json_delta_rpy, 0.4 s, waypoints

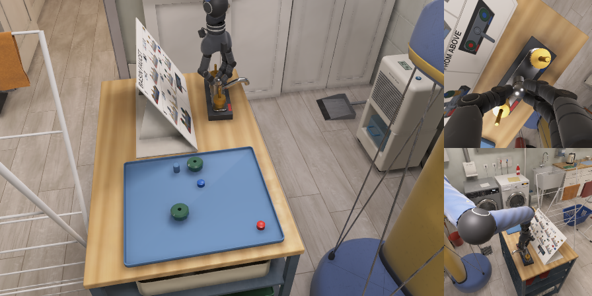R 515 -602 99, 0 0 -100, -95 -31 1, 17, tips 0 -20 175, 15 19 177, -15 20 177. Camera 881 475 837, -24 -68 -69, -94 34 0

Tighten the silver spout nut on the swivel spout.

{"arm": {"position": {"x": -0.2, "y": -1.2, "z": 0.2}, "rotation": {"roll": -0.1, "pitch": -0.2, "yaw": -43.5}, "grip": 0.02, "thumb": {"thumb_x": 0.0, "thumb_y": 19.9, "thumb_z": -8.7}, "index": {"index_x": 0.0, "index_y": -14.7, "index_z": -5.7}, "middle": {"middle_x": 0.0, "middle_y": -17.6, "middle_z": -6.6}}}
